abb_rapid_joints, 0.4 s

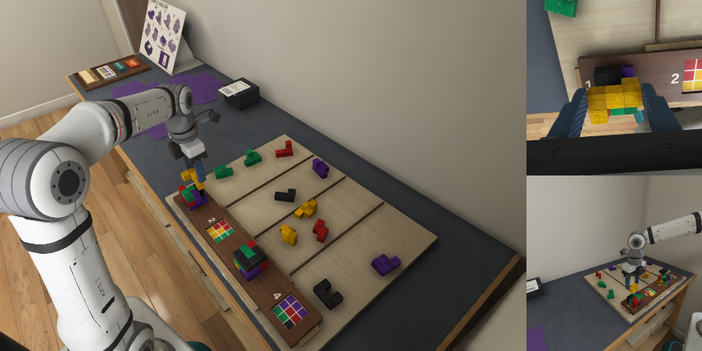R joints -25 6 105 0 69 39, 459 184 135, 1 0 -100, -24 -97 0, 56. Torso joints 289. Camera 89 -397 725, 54 49 -69, 62 -78 -6
MoveAbsJ [-25.0,6.0,104.7,-0.5,69.1,38.8], vmax, fine, tool0;
g_MoveTo 55.9;
Set_torso [289.4];

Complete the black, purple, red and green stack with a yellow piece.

MoveAbsJ [-25.1,6.7,107.0,-0.5,66.1,38.9], vmax, fine, tool0;
g_MoveTo 46.0;
